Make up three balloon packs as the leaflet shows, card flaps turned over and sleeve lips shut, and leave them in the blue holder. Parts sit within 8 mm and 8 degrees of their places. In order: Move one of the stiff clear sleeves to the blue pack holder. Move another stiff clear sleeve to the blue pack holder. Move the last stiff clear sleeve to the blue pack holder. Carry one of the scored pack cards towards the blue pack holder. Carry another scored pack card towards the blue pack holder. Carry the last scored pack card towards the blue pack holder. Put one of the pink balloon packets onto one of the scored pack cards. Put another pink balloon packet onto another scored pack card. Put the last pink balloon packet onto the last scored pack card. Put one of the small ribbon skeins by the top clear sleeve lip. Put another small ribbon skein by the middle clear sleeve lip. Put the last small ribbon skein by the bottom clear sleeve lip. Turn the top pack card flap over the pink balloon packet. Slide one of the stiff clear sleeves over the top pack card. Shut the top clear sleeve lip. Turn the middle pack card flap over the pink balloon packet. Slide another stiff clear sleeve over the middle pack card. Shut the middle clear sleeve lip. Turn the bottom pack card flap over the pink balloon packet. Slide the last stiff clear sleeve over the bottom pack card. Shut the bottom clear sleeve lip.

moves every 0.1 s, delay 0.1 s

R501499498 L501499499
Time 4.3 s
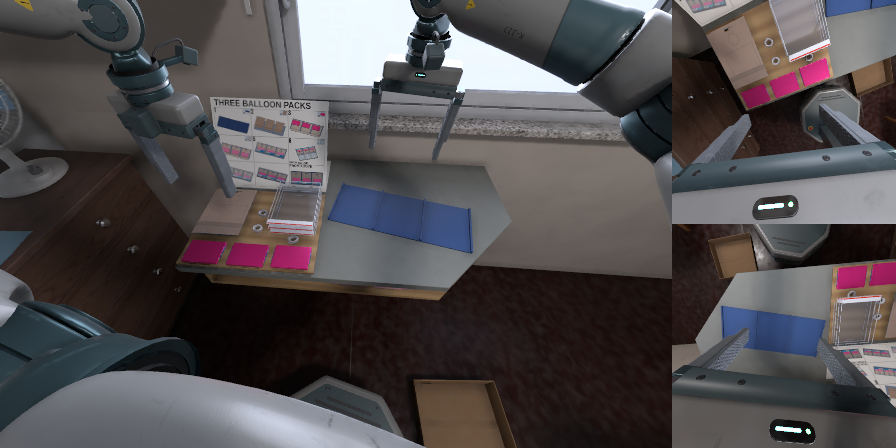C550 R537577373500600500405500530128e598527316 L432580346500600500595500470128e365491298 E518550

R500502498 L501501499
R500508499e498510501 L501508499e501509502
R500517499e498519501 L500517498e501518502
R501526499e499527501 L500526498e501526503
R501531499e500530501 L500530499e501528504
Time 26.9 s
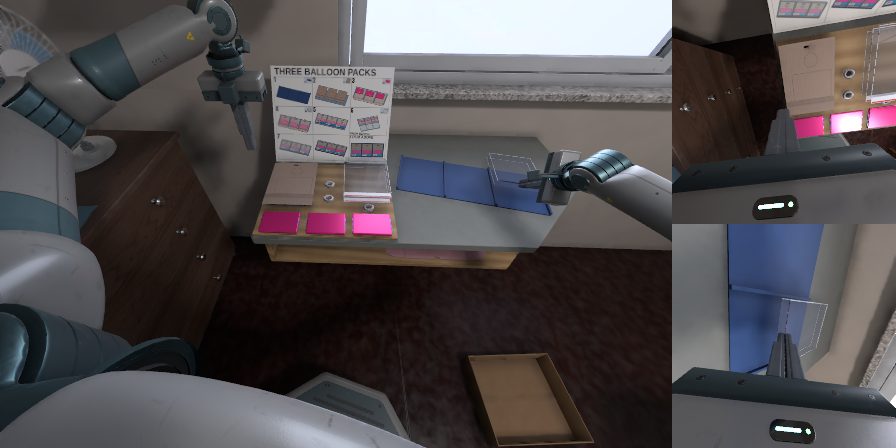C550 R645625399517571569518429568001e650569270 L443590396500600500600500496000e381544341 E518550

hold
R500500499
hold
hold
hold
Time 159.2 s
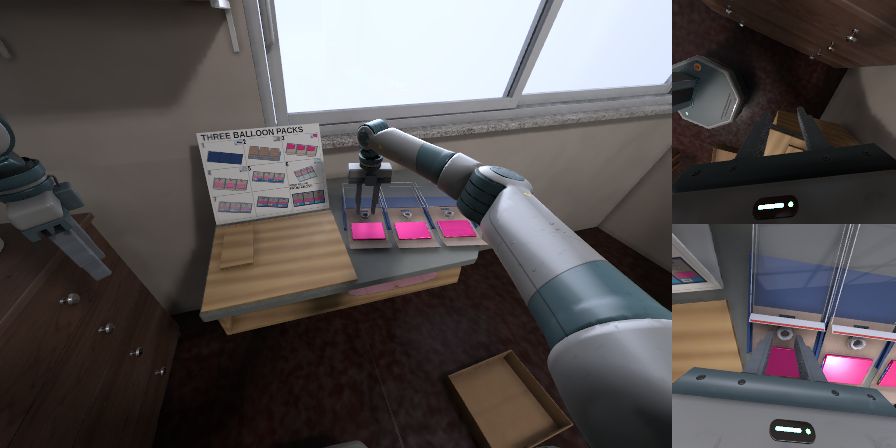C541 R525626418500600502600500504040e575564349 L385592330500600500427500568049e339547260 E491540

R490485481508481496503 L523505520500476500500
R489495481508479496500 L523505520501476500500
R487497481509478496500 L524506520501477500500
R487498481509478496500 L523506520500477500500
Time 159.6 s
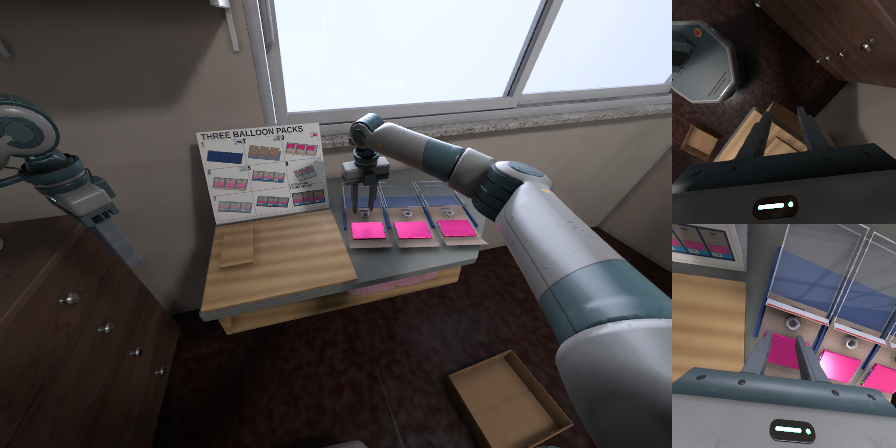C541 R521620412504599513596493527043e583561348 L393594338500600500409500542049e344545271 E491540

R486498481509478496500 L523506520500477500500
R486499480508477495500 L523506520500476500500
R486498481508478495500 L523506520501476500500
R486498481509478496500 L523506520501476500500
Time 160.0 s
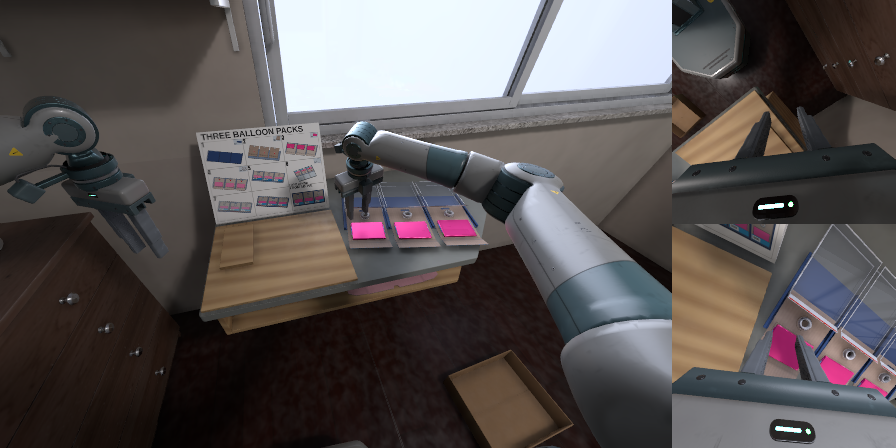C541 R516620406504597524585483550043e587561347 L401597345500600499401500516049e349546280 E491540

R486498481509478496500 L523506520501476500500
R486498481509478496500 L523506520500477500500
R485497481509478496500 L523506520500477500500
R485497480509478495500 L523506520500477500500
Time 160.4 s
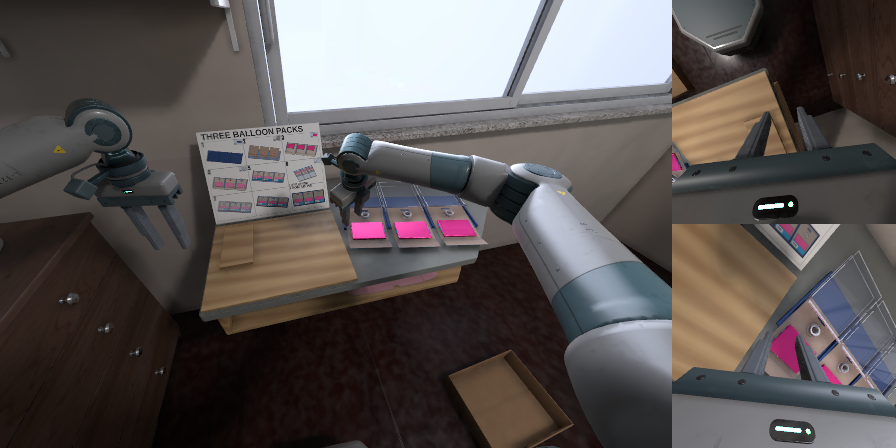C541 R511620401502594534571474566043e589561346 L407599351500600500400500492049e353546286 E491540

R485497480509477495500 L523506520501476500500
R484498480509477495500 L523506520501476501500
R484498480509478496500 L522506520500476500500
R484498480509478496500 L522506519500477500500
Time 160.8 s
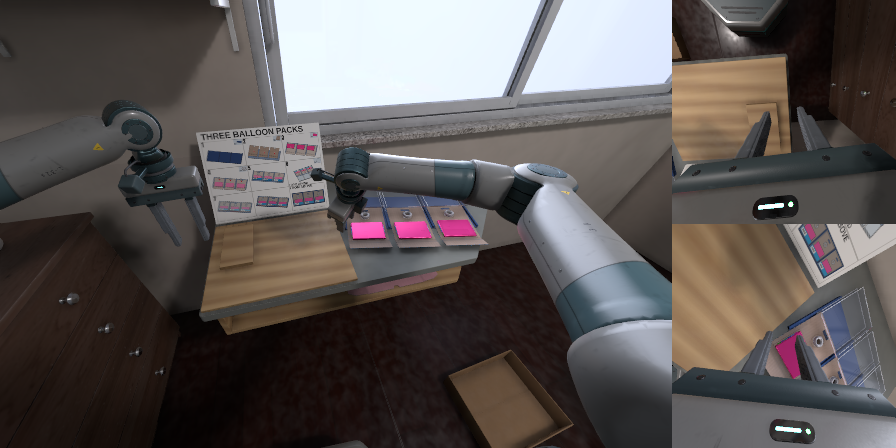C541 R506619394497590544550463578043e591561346 L415601358500600500406500465049e359547294 E491540

R485498480509478496500 L520505518500479500500
R484498480509478496500 L517504514501483500500
R484497480509478496500 L513503510501487500500
R483497479509478495500 L508501506
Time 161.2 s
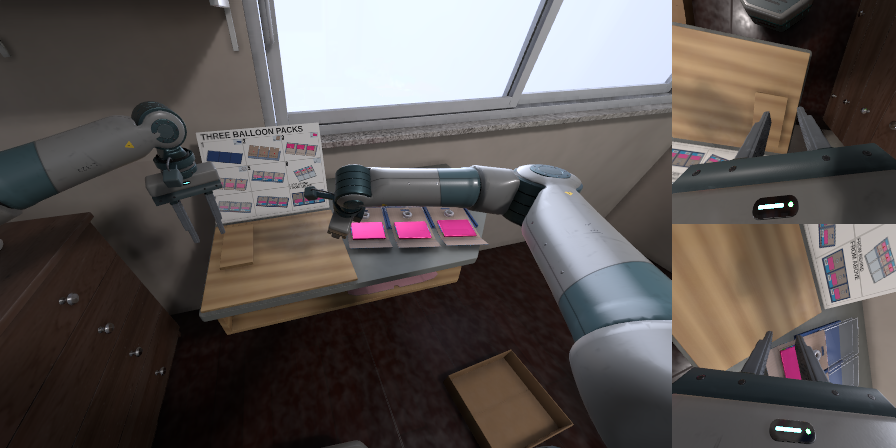C541 R501619388489585552527452584043e592561345 L421603364500600499417500444049e365548300 E491540

R483497479509478495500
R483497479509477495500
R483498479509477496500 L500499499
R484498479509478496500
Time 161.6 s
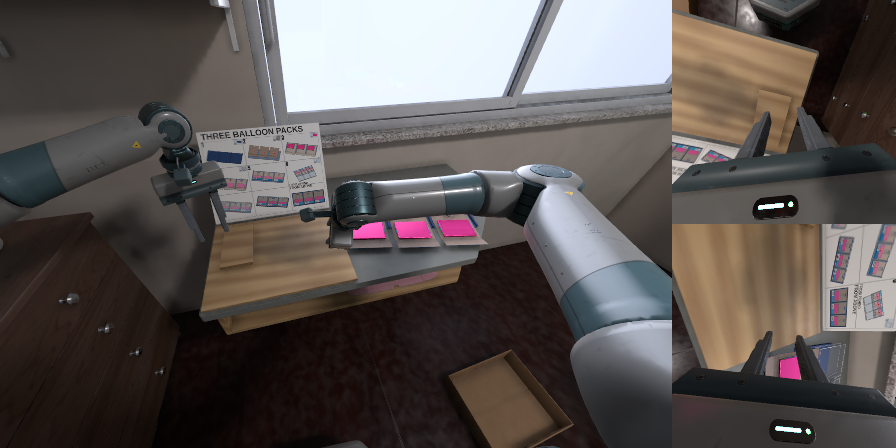C541 R495618381480580557502442582043e593561345 L422604365500600500420500440049e366548302 E491540

R484498478509478496500e502497499
R483498478509478495500
R483497478509478495500
R483497478508478496500
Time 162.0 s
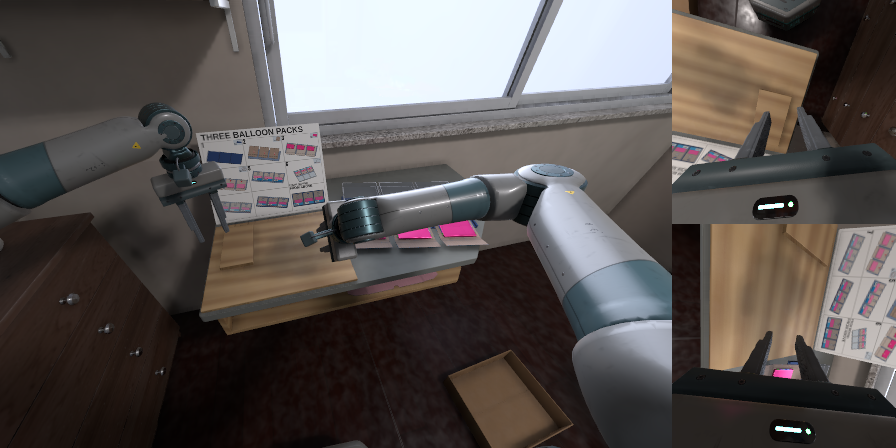C541 R489618374469575559479434572043e594560345 L422604365500600500420500440049e366548302 E491540

R485497480508480496500
R488498483507483497500
R491498487505487498500
R495499492
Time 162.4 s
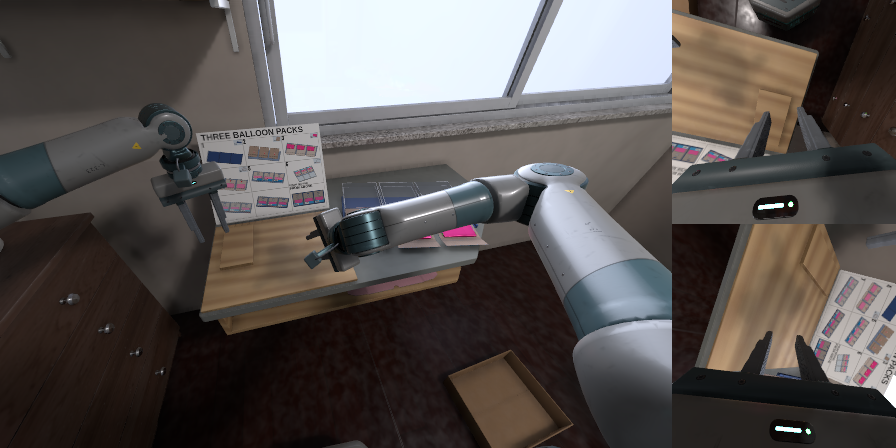C541 R484617368458571557459430558043e595560345 L422604365501600500420500440049e366548302 E491540

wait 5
R500499499
L500499499
hold
hold
R500499499 B501499497
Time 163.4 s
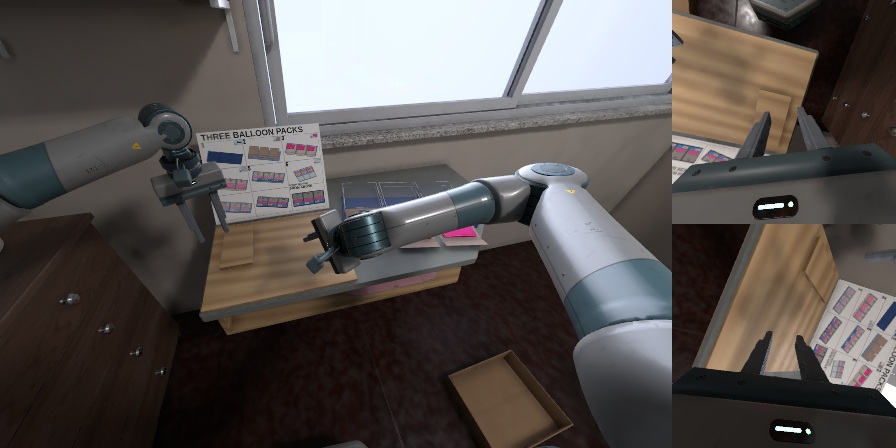C541 R483617367457571556458429557043e595560345 L422604365500600500420500440049e366548302 E491540

B505496488
B511492474
R502500501500500500500 B517488460
B522484448
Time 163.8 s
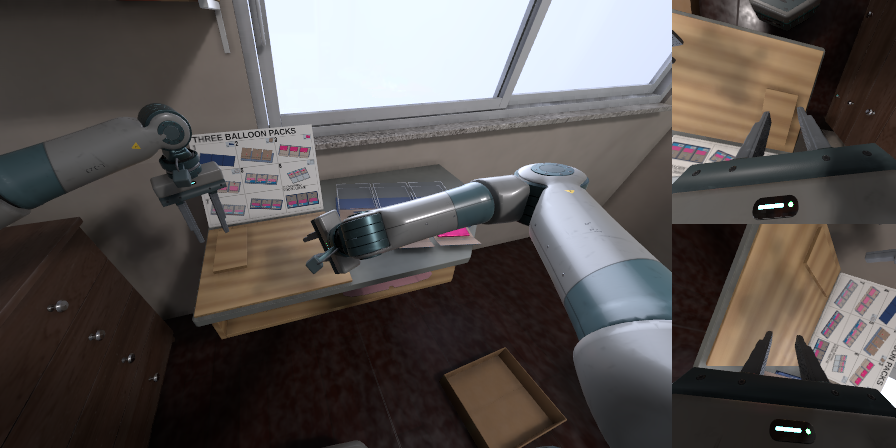C541 R483617367457571556458429557043e598560345 L422604366501600500420501440049e369548307 E491540

B525480439
B528478431
B530476425
B531475423
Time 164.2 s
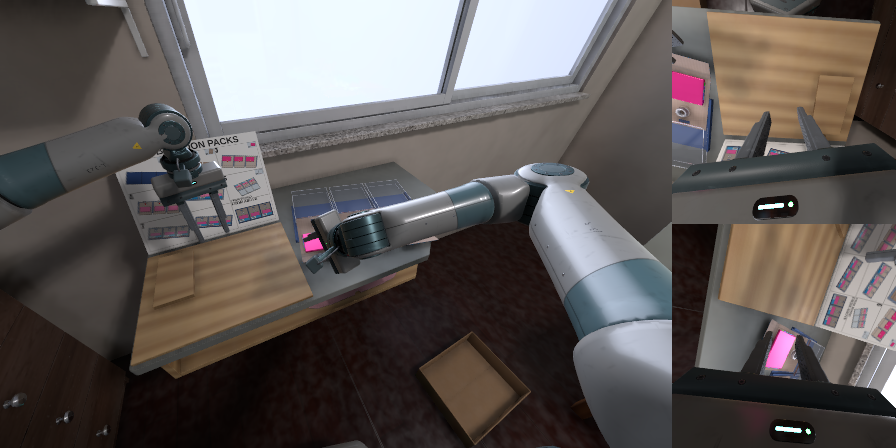C541 R483618367457571556457429557043e595560345 L422604365501600500420501440049e367548302 E491540

B531475423
B529477426
B527479432
B524481441
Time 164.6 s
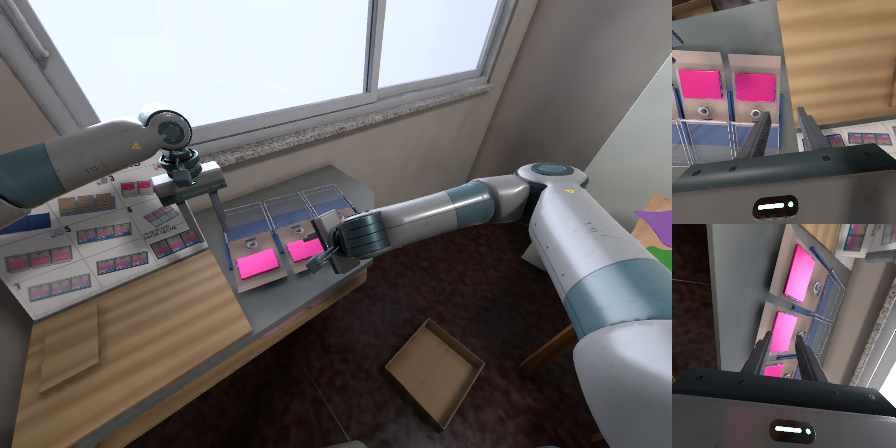C541 R483618366457571556458429557043e594559344 L422604365500600500420500440049e366548301 E491540

B520485451
B514489463
B509493477
hold
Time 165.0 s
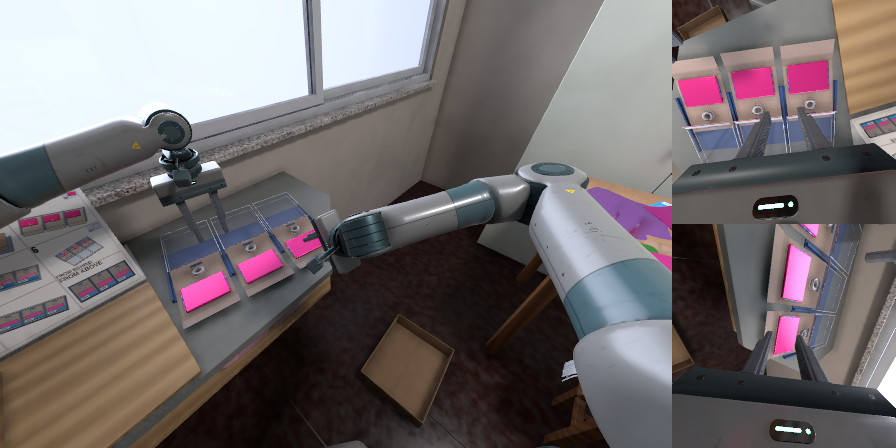C541 R483617366457571556458429557043e594559344 L422604365500600500420500440049e365548301 E491540

hold
hold
hold
hold
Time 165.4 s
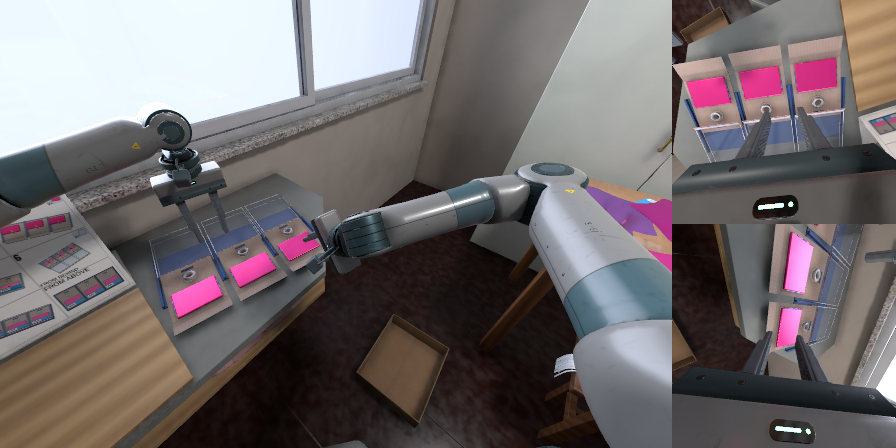C541 R483617367457571556457429556043e595560345 L422604365500600500420500440049e366548302 E491540

hold
hold
hold
R502503498497500498500 L509503507
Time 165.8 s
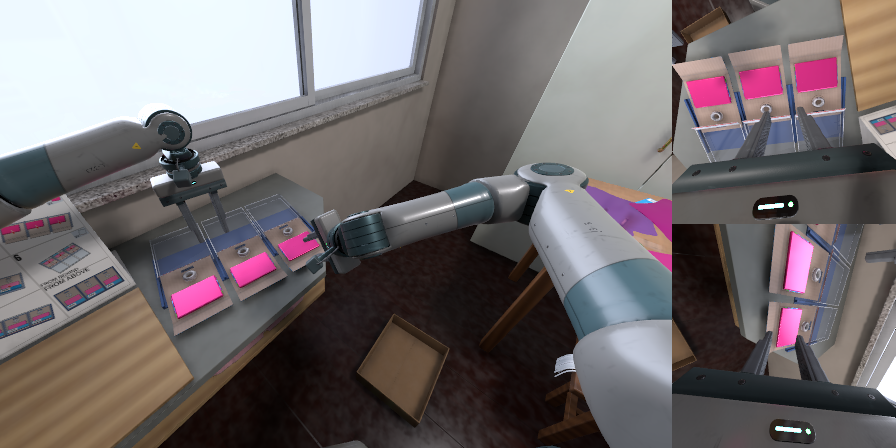C541 R483617367457571556458429557043e594560345 L422604365500600500420500440049e366548302 E491540

R503508498493501495500 L520507516
R505513498489501491500 L534514527
R506518498485501489500 L543517535
R504524501484501488500 L548520540
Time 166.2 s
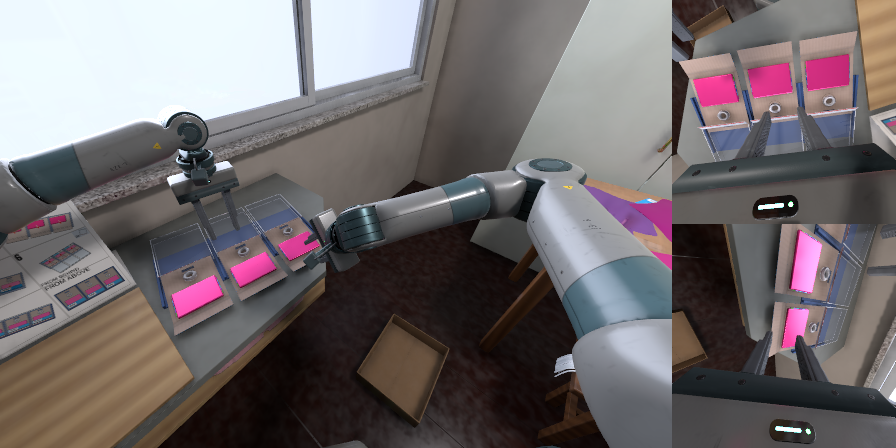C541 R484621366464580548453439564043e592557346 L431608373501600500420500440049e375550310 E491540

R500528505484501488500 L550521542
R495528509488500491500 L551521543501501501500
R491524512492500494500 L551521543
R489516514496500497500 L550520541
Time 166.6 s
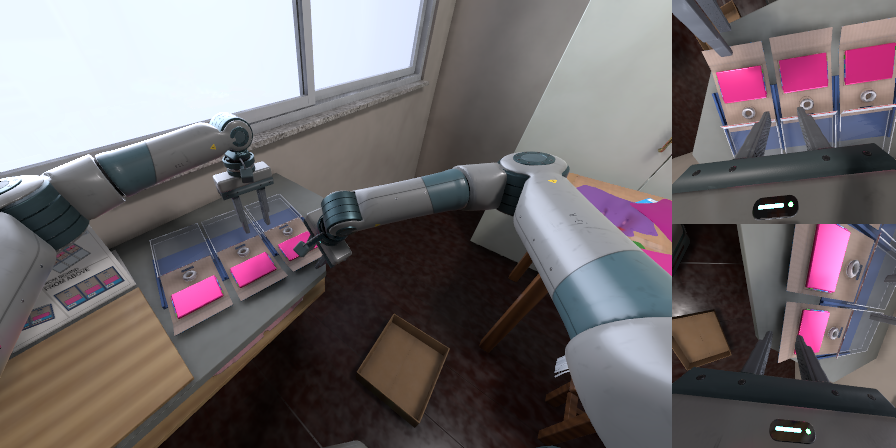C541 R484630368473589536447455572043e586556347 L445614386500600499420500441049e389552319 E491540

R489507516 L547520538
R489498515504500502500e492500502 L535521529
R490492513508500506500 L522521518
R491491511511500508500 L510515508
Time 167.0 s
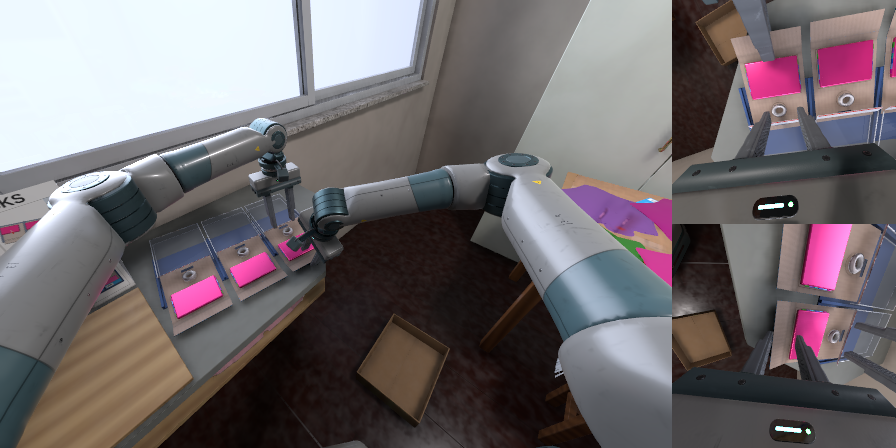C541 R479632374473589537448454572043e581556348 L460622398500600499419499441049e412556328 E491540

R491491511512500509500
R490494512511500508500
R489495513510500507500
R489497514510500507500
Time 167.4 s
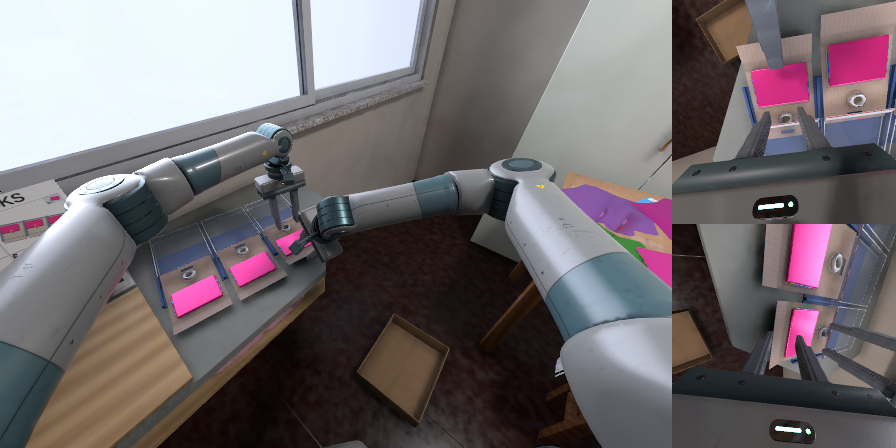C541 R476629379465581548452441565043e583560348 L461624399500600500419500441049e414557328 E491540

R489497514510500507500
R490497512509500506500
R492497510507500505500
R494498506505500504500
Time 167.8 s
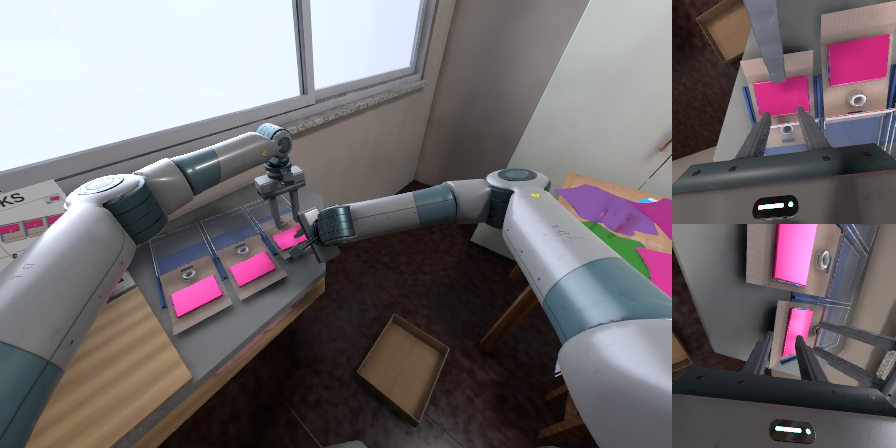C541 R473629383460573555457432559043e584564347 L461624399500600500419500441049e414557328 E491540

R497499503
hold
hold
hold
hold
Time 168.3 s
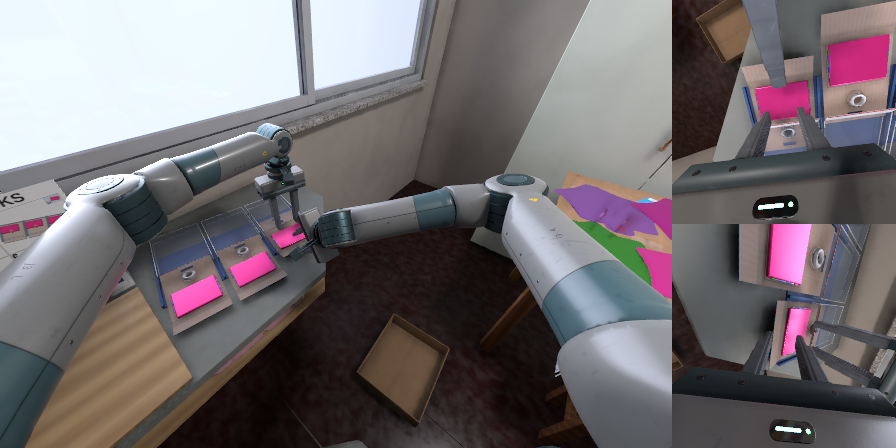C541 R472629384458570557459429557043e584566347 L461624399500600500419500441049e414557328 E491540

hold
L499507499
L499515499
L499520499500500499500
L499519499
L499515499
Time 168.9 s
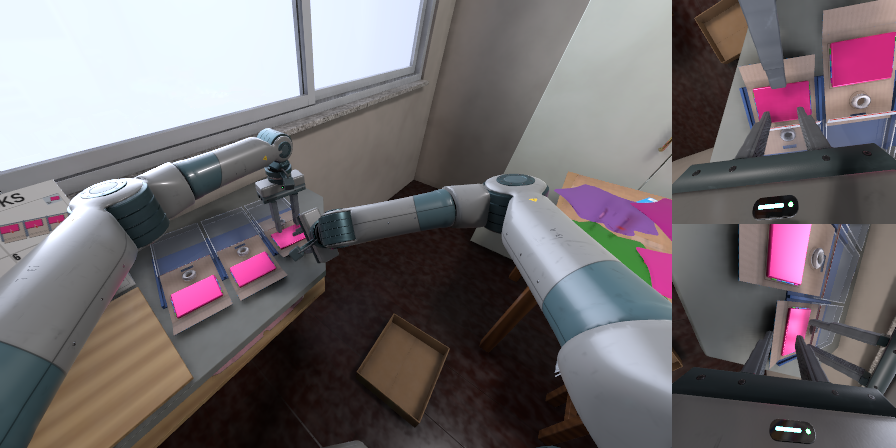C541 R472629384458571557459429557043e584566347 L461628399500600500419500441049e414559328 E491540

R500498499 L499512499
R499494500 L500507499
R497489502500500499500
R492485509 L501504498
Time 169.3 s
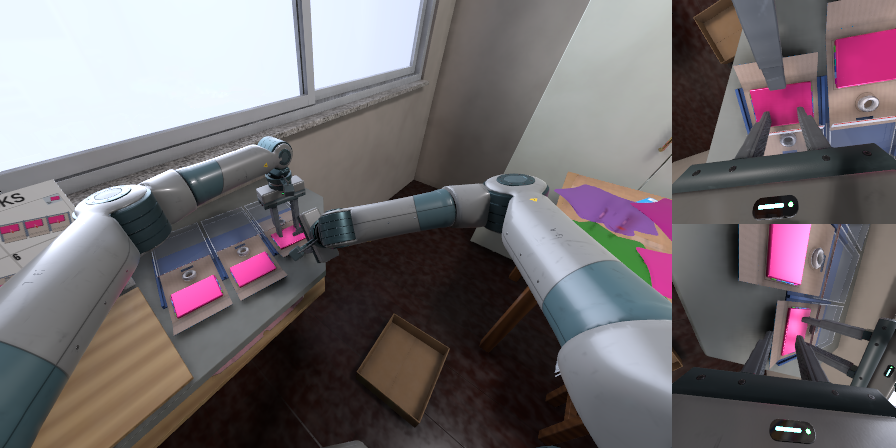C541 R472628384458570557459429557043e584566347 L461632399500600500419500441049e414562328 E491540

R487483515
R484485519e484485505 L502504497
R484488520e485490504
R486495519e486496503 L502504496
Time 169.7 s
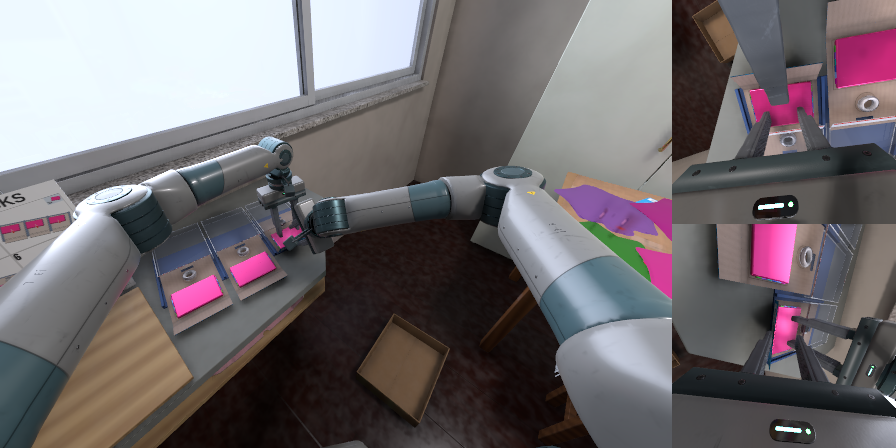C541 R468623389459571557458430557043e579561349 L461633399500600500419500441049e414562328 E491540

R488501516e488502502
R491506512e491506501
R494510508e491506501
R496510504e496508500
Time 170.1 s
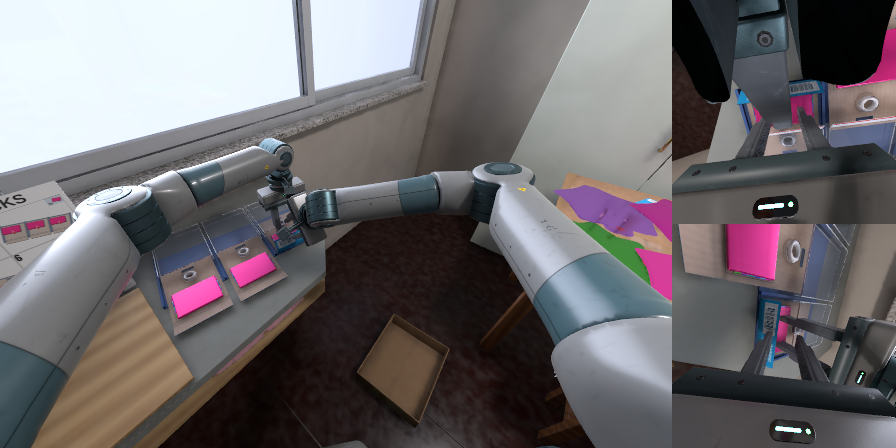C541 R464624394459571557458430557043e575562349 L461633399499600501419500441049e413562328 E491540

R498510502
hold
R500505499
hold
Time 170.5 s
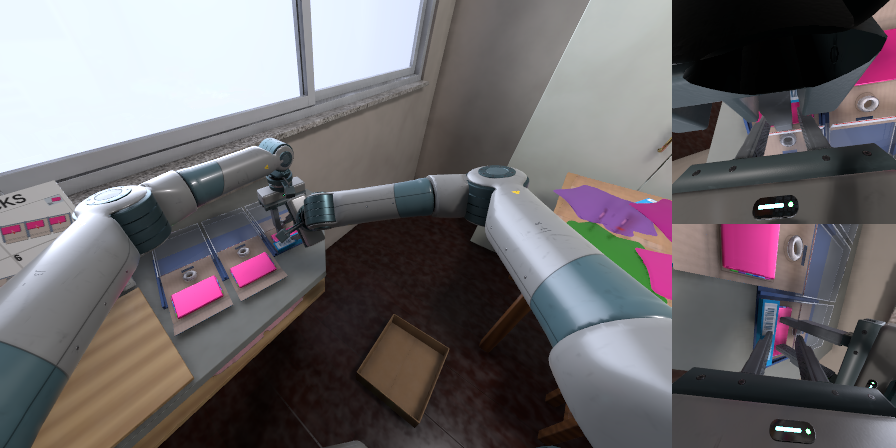C541 R464627396458571557458429557042e575564349 L461633399499600501419500441049e413562328 E491540

hold
hold
R500500499 L502486497
R500499500 L500470499500500500500
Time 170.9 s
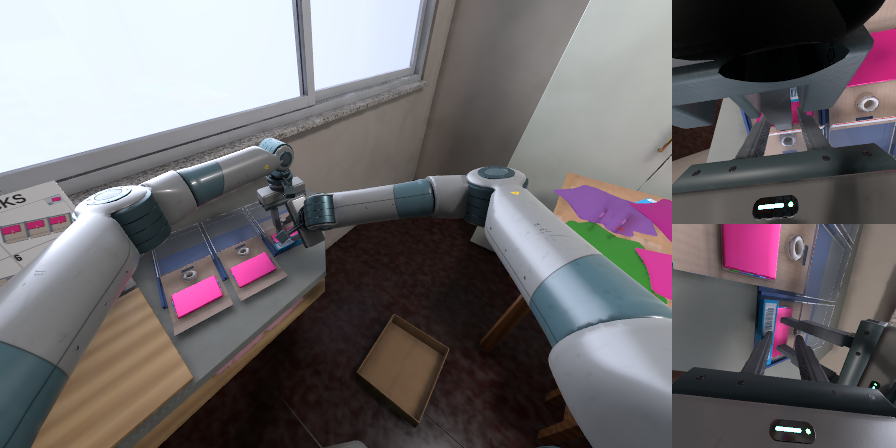C541 R464627395458571557458429557042e575564349 L461633399499600501419500441049e413562328 E491540

R500498500 L490462513505500503500
L478468528511500507500
L468483542515500511500
L464494549518500513500
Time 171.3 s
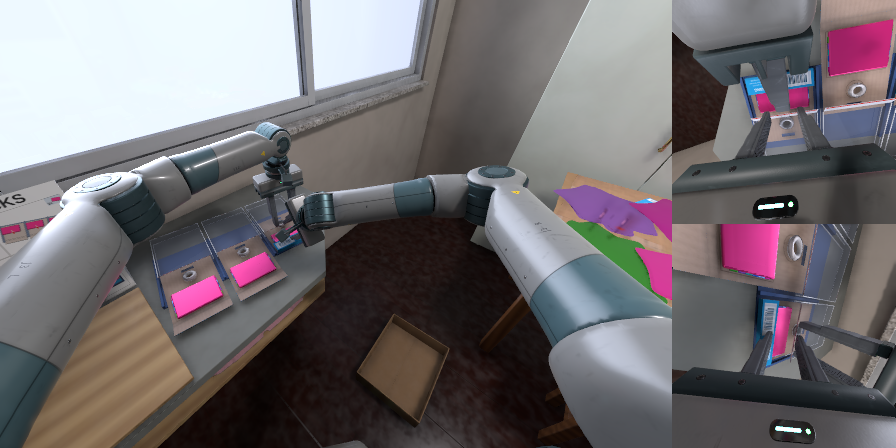C541 R463626396458571557458429557043e575563349 L457623404495600507419500441049e413556328 E491540

L462499552519500514500
L461501552520500514500
L461501552520500515500
L461501553521500515500
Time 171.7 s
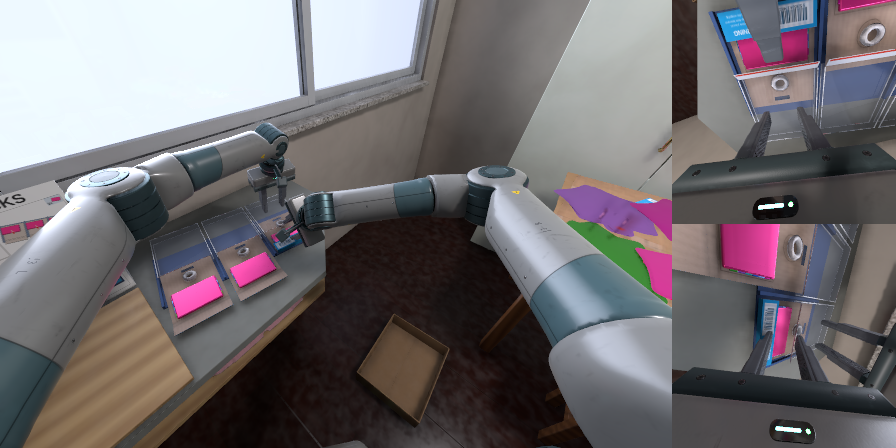C541 R464626395458571557458430557043e575563349 L444623422480594527419500441049e415554329 E491540

L462501553521500515500
L463503551520501514500
L469511542517501512500
L476520531513501509500
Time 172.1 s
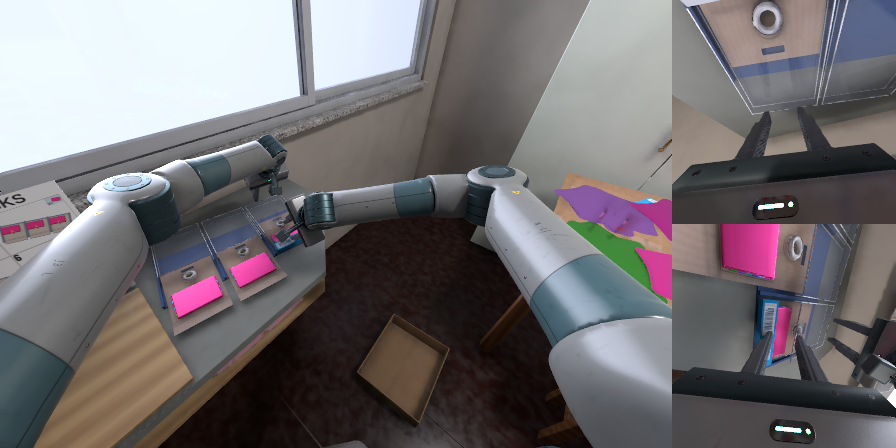C541 R464626395458571557458430557043e575563349 L430624441464580549419500441049e422558330 E491540

L488522516507501504500
L496517504501500501500
L503509496497500498500
L506505491495500496500
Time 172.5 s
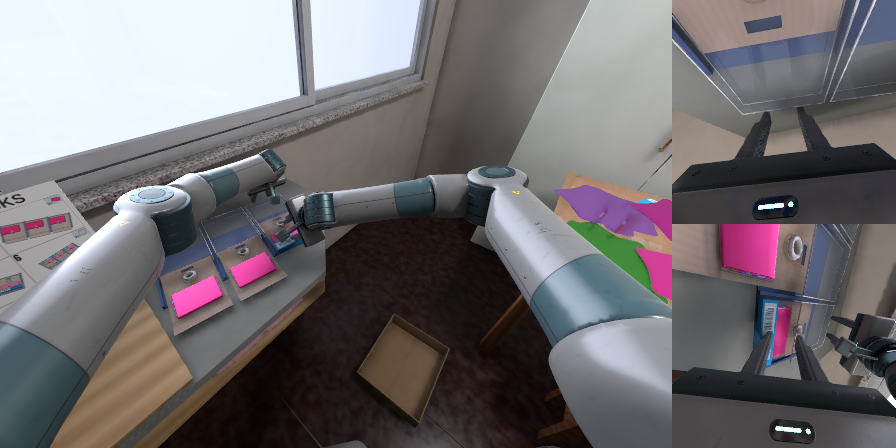C541 R464626395459571557458430557043e575563349 L428631445462577552419500441049e426564330 E491540

L506502489494500495500
L507502487493500494500
L508501487492500494500
L509501487491500494500
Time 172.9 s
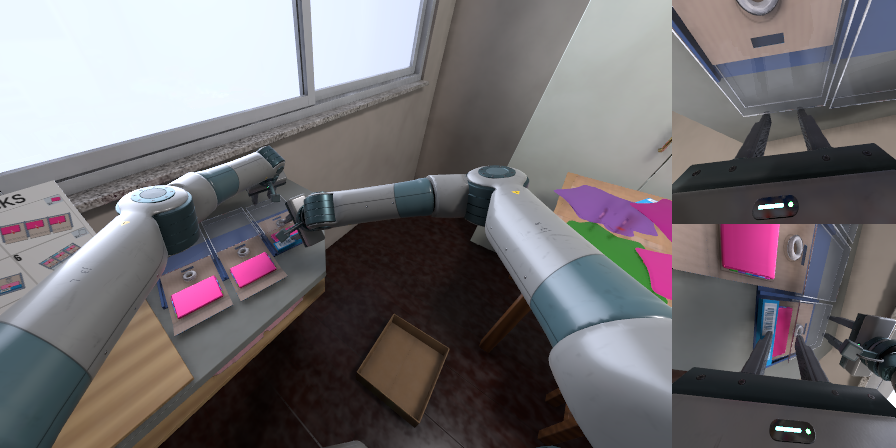C541 R464626395459571557458430557043e575563349 L430632442467583546419500441049e426563330 E491540

L510501487491500493500
L510501486491500493500
L509502486491500493500
L509501485491500494500
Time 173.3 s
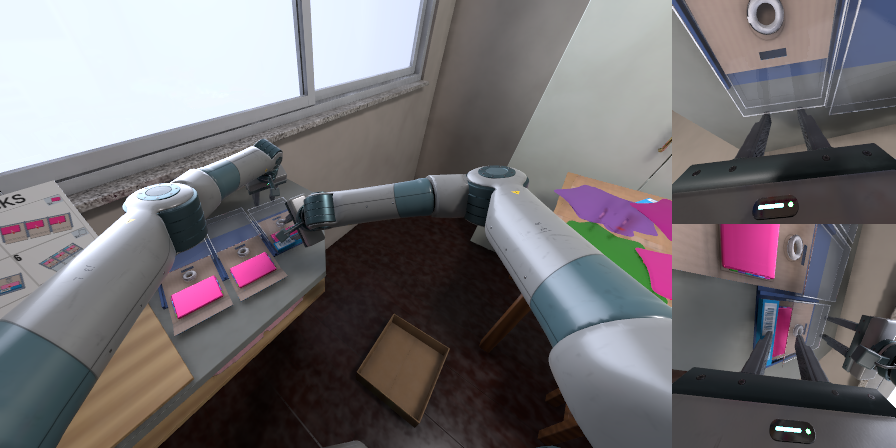C541 R464626395458571557458429557042e575563349 L432632439473588538419500441049e429562331 E491540

L510501484492500494500
L510499484493500495500
L509497484495500496500
L508494485
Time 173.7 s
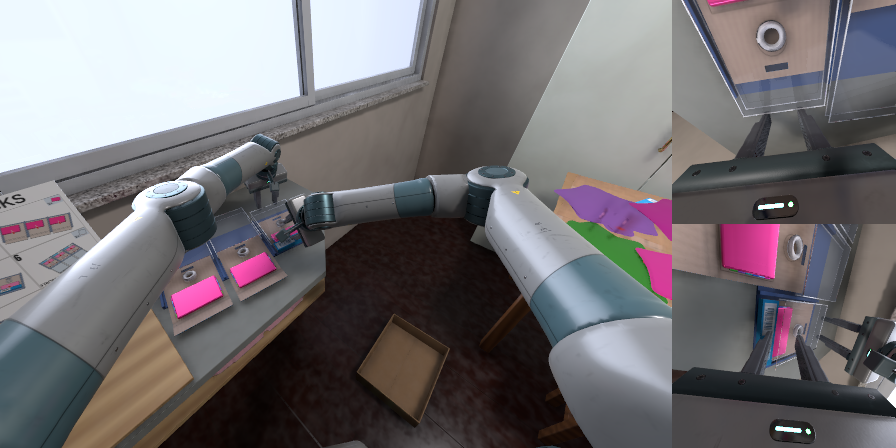C541 R464626395458571557458429557042e575563349 L436632434479593529419500441049e433561331 E491540

L505494488
hold
L501498496
hold
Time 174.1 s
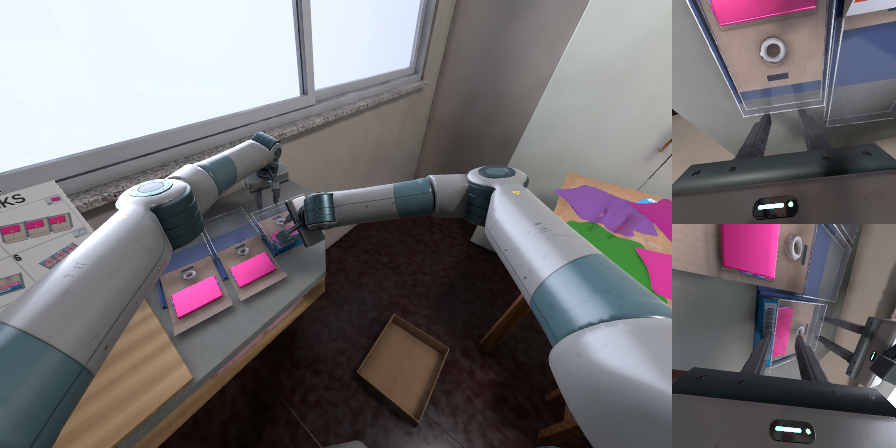C541 R464626395459571557458430557043e575563349 L437631432480594528419500441049e428560331 E491540

hold
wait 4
L500498497
L500498496
hold
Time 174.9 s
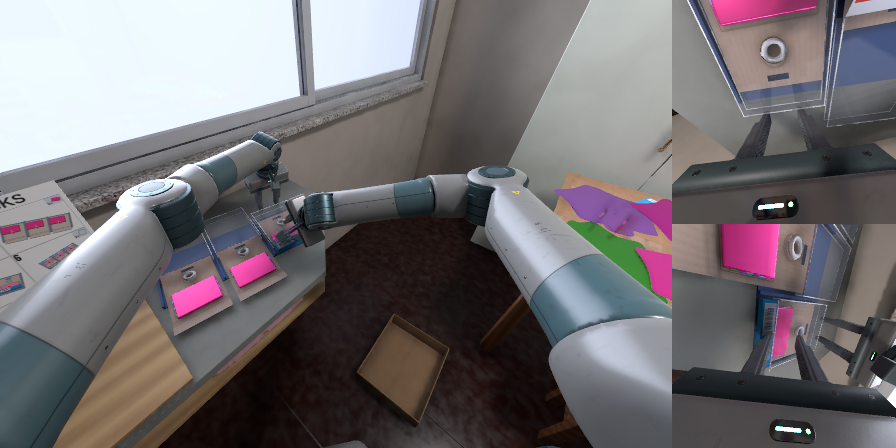C541 R464626395459571557458430557043e575563349 L438631432480594528419500441049e428560331 E491540

hold
hold
R500500498
R501501497
hold
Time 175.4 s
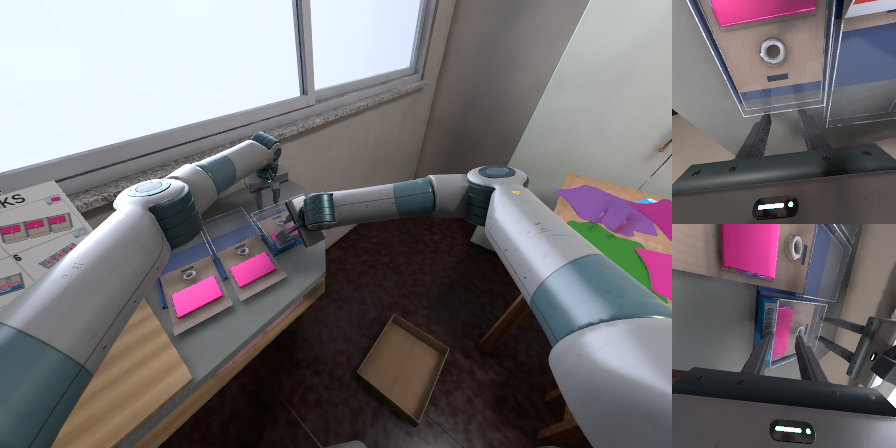C541 R464626395459571557458429557042e575563349 L437631432480594528419500441049e427560330 E491540

L501498496
hold
hold
R501497498
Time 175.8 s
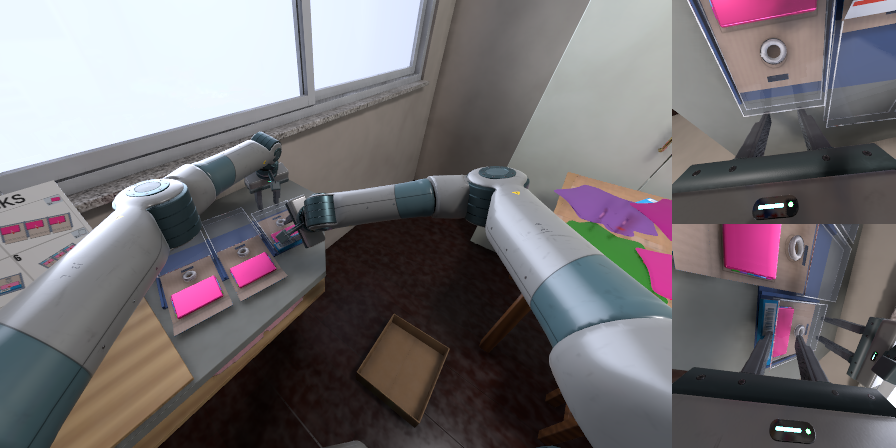C541 R464627395459571557458429557042e575564349 L438631431480594528419500441049e427560330 E491540

R504494495
R509495488 L499500499
R513500482 L498502500
R510507484 L498504500
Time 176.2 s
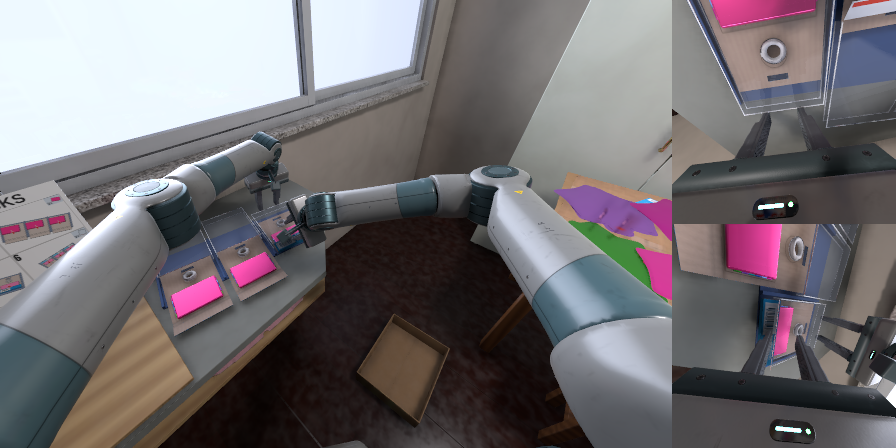C541 R466626393459571557458430557043e578563348 L438631431480594528419500441049e428560330 E491540

R506512492 L499505499
R499511501 L501504496500500500500
R494506506 L504502492
R492501508 L505500489
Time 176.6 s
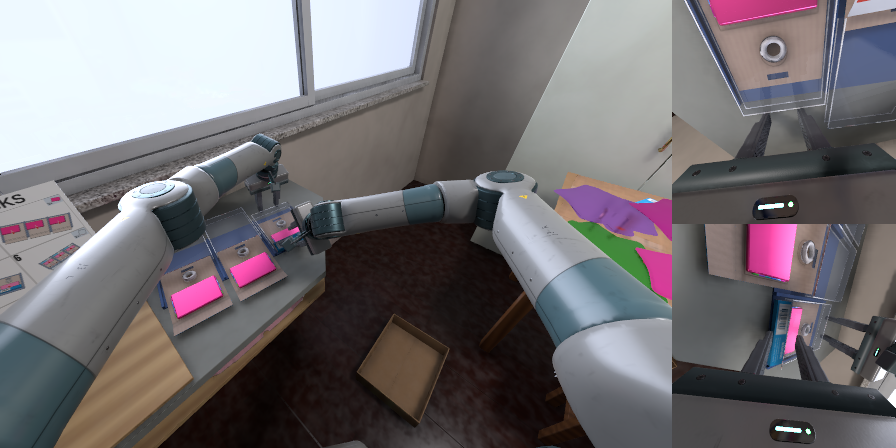C541 R468629390459571557458429557043e579566348 L437633432480594528419500441049e428561330 E491540

R493499508 L506499488
L507499488
R497499503 L507499489
L505498491
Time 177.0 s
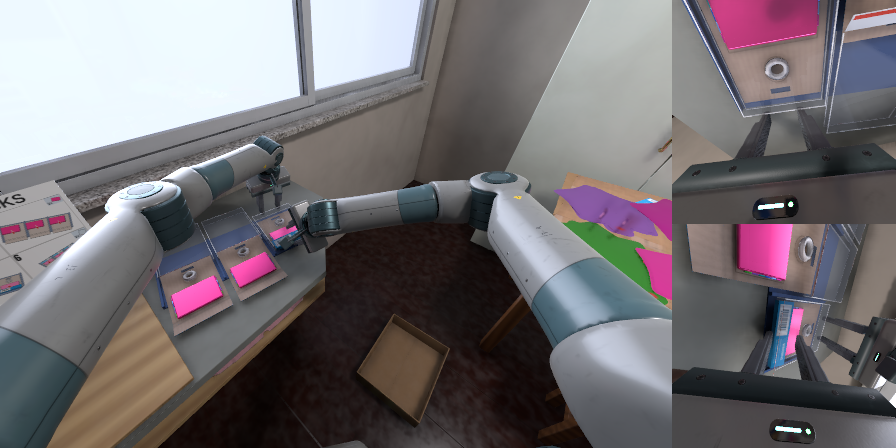C541 R465629393459571557458430557043e577566348 L440633429480594528419500441049e423561330 E491540

R500498498
R507495489e507497499
R513489481e514494498 L500499498
R513478481e513486499
